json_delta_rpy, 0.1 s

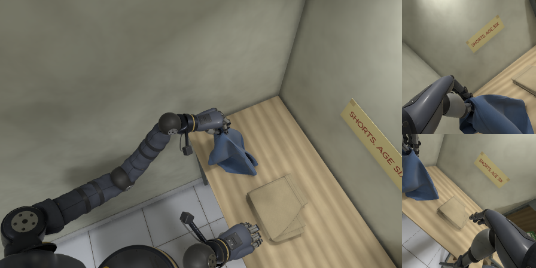R 575 -93 1081, 0 0 -100, 100 0 0, 96, tips 15 -12 123, 21 106 124, 4 106 125, -13 107 122, -28 104 102. L 747 234 1050, 40 -9 -91, -89 21 -41, 0, tips 15 -38 125, 22 -52 126, 6 -52 126, -13 -47 122, -27 -49 109. Base. Camera 512 -156 1916, 16 43 -89, 86 -50 -9

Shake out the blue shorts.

{"left": {"position": {"x": -0.6, "y": -3.3, "z": 16.7}, "rotation": {"roll": -0.3, "pitch": -1.6, "yaw": 0.0}}}
